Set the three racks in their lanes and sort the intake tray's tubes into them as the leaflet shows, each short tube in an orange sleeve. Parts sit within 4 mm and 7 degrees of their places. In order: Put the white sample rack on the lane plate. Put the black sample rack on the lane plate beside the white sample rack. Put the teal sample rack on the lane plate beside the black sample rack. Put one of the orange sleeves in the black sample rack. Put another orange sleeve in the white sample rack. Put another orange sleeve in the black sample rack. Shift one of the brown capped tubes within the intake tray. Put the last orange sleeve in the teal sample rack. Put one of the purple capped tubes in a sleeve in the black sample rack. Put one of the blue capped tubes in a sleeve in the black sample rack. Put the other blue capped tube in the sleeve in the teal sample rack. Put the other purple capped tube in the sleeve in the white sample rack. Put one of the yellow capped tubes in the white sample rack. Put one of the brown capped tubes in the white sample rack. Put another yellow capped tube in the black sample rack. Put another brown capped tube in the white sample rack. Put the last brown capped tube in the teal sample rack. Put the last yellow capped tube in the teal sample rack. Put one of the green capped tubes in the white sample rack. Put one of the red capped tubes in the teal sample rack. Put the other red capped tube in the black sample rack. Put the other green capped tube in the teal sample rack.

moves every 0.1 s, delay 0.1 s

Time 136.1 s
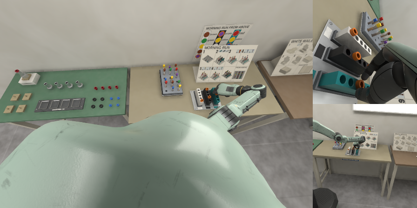C564 R618691363510590542405495531014t519534649i521579650m508553582r487549573e572622288

Rm500499504r500499504
Rm500498505r500499505
Rm500499504r500499504
R500494500t500502500i500498500r500500503
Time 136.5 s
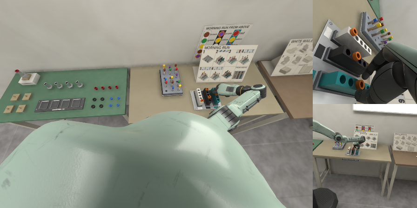C564 R618691363510590542405495531014t519533649i521580650m508552586r487548577e572622288

R500482500m500501502
R495471502m499501502
R488463507499501500500
R479464514497503501500
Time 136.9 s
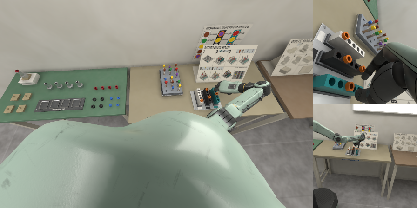C564 R616681363510590542405496532012t519534649i521578650m508552589r487549579e570624287

R468475522496504501500m500500501
R458487527496505501500
R454496530496506502500
R453500531495506502500
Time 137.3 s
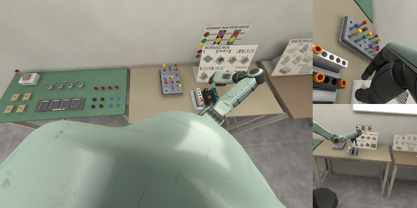C564 R599672375512593535408497540012t519534649i521578650m508552590r487549579e559632291

R453501530495505502500
R454502530496506501500
R454501530496506502500
R454501530496506502500
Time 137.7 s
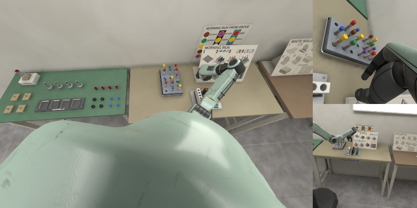C564 R581672386513595527412499547012t519534649i521578650m508552590r487549579e550634296

R454501530496506502500
R454501529497505502500
R455501530497505502500
R456502529496506502500
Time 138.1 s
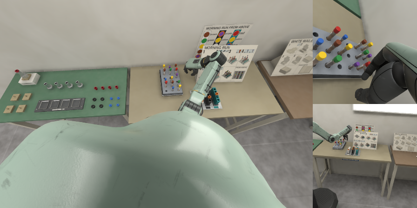C564 R559673401512597519417499556012t519534649i521578650m508552590r487549579e538634305

R459502527497506502500
R466503522498505502500
R479509513
R490512506500501501500
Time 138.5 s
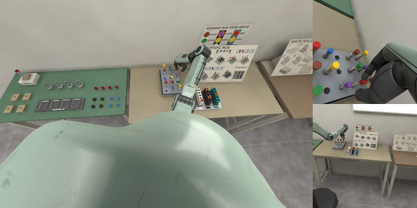C564 R545674410511598514421500562012t519534649i521578650m508552590r487549579e533633309

hold
R500501500
hold
hold
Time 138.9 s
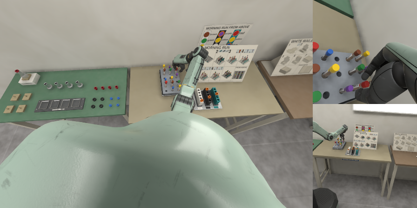C564 R543677411510599514422500562012t519534649i521578650m508552590r487549579e531633310

R500508500500500499500
R500516499
R500522499
R500525500t500503500i500497500
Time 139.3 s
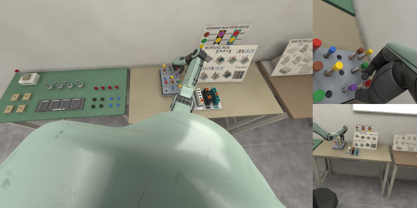C564 R543682411511598513422500562012t519534649i521578650m508552590r487549579e531633309

R500521500t500507500i500494500
R500514500
R500507500t500506500i501494500
Rt500506500i501494500
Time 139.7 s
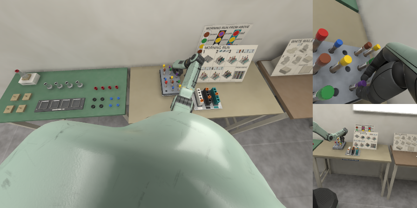C564 R543690411511598513422500562004t519540649i521573651m508552590r487549579e531634309

Rt500503499i500497499
Rt501504498i501496498m500500497r500500498
Rm500500496r500500497
Rr500500496
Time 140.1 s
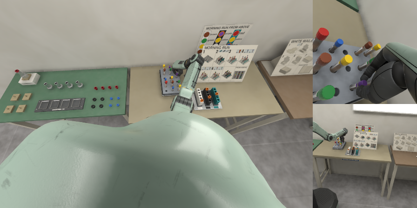C564 R543690411511598514422500562002t519541649i522572650m508553587r487549578e531634309

R500498500i500497499m500500497
R500490500
R500481500
R500474500
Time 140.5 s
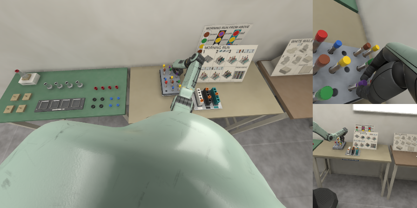C564 R543687411511598514422500562002t519541649i521572650m508553585r487549575e531634309

R500469500
R502462499
R505458498
R513465492
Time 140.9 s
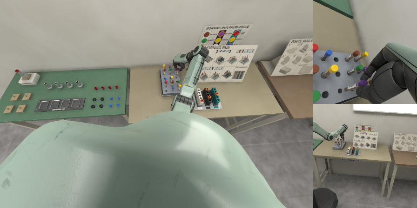C564 R544672411512598514422500562002t519541649i521572650m508553584r487549575e531633310

R524478485
R535492478
R542501474
R544505473
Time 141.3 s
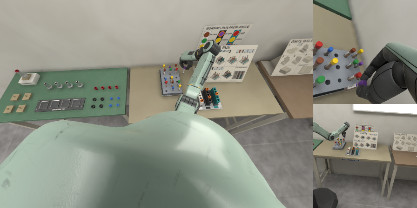C564 R558665401511598514422500562002t519541649i521572650m508553584r487549575e539632307

R543505473
R543505473
R543505473
R543504473
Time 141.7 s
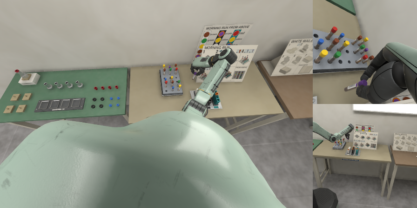C564 R575666391511598514422500562002t519541649i521572650m508553584r487549575e546633302

R543504473
R542504474
R538504475
R529503481
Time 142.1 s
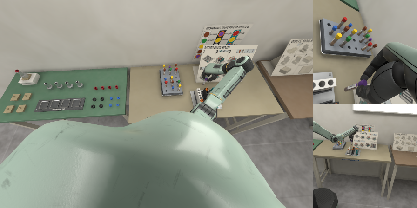C564 R593668379511598514422500562002t519541649i521572650m508553584r487549575e555631297

R520502488
R510501495
hold
R499500500
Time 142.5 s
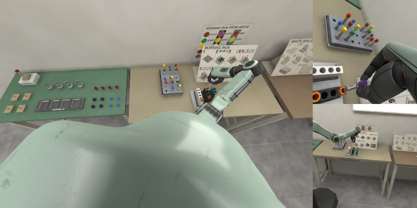C564 R601669374511598514422500562002t519541649i521572650m508553584r487549575e560629295

hold
hold
R500504501
R500508502
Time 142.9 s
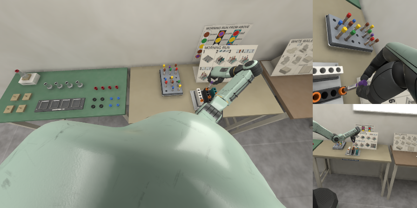C564 R601670374511598514422500562002t519541649i521572650m508553584r487549575e560629295

R500511502
R500513501
R500516499
R501518499
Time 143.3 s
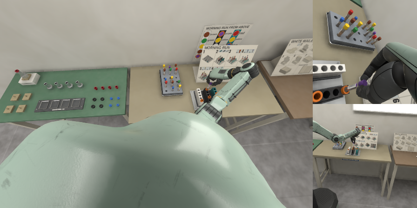C564 R601676375511598513422500562002t519541649i521572650m508553584r487549575e559629294

R501517499
R500513499
R499507499
hold
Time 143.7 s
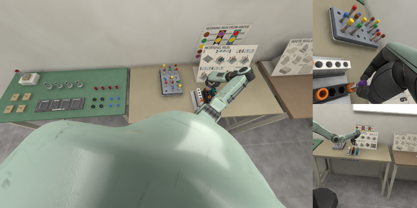C564 R601682374511598513422500562002t519541649i521572650m508553584r487549575e559630294

R500500500
hold
Rt500502499i500497499m500500499r500501499
Rt500501500i500499500r500500499
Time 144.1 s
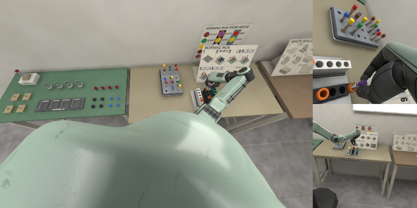C564 R601682374511598514422500562002t519541649i521572650m508553584r487549575e559630294

Rt500499500i500501500m500500501r500499500
Rm500500501r500499501
Rt500499500i500501500
Ri500502500
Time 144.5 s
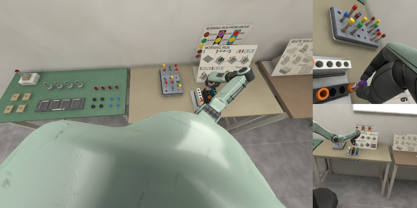C564 R601682374511598514422500562004t519540649i521573650m508553585r487548575e559630294

Rt500497500i499503500
Rt500495500i499505500m500500501r500500501
Ri499503500m500500502r500500503
Ri500502500m500500503r500500503
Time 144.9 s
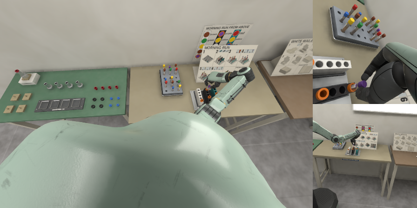C564 R601682374511598514422500562011t519536649i521577650m508553586r487548577e559630294

R500498500r500500503
R500489500m500500502
R499478500m500500502
R493468500
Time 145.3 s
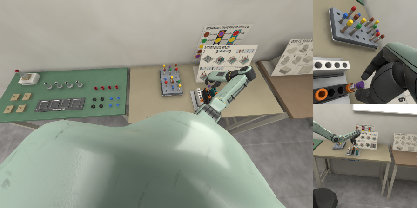C564 R601677374511598514422500562011t519535649i521578650m508553589r487548579e559630294

R484464501
R470473501
R458487501
R451498502
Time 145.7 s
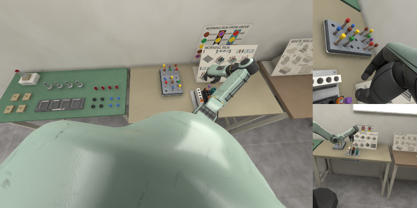C564 R589665375512598514422501562012t519535649i521578650m508553590r487548579e552635293

R449503503
R448505502
R448505501
R449505501
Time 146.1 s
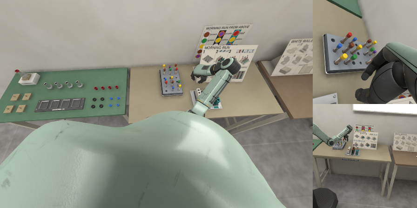C564 R569666376512598514422501562012t519535649i521578650m508553590r487548579e542642291

R449504502
R449504502
R450506502
R455510502
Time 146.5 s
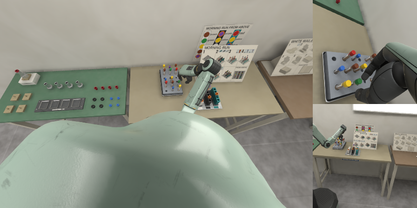C564 R544669377512598513422501562012t519535649i521578650m508553590r487548579e527650287

R463515501
R478518500
R491518500
R498511500
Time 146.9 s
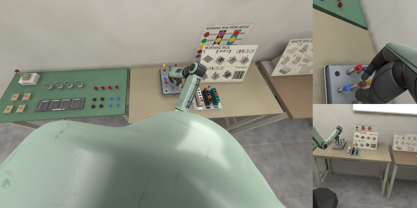C564 R533676377512598513422501562012t519535649i521578650m508553590r487548579e521653283

R500504500500500501500
hold
hold
R500507500
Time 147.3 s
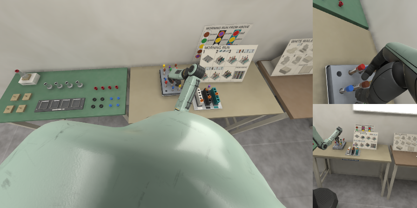C564 R532677377511599513422500562012t519535649i521578650m508553590r487548579e521653282

R500516499501499500500
R500522499
R500524500t500502500i500498500
R500521500t500505500i500495500
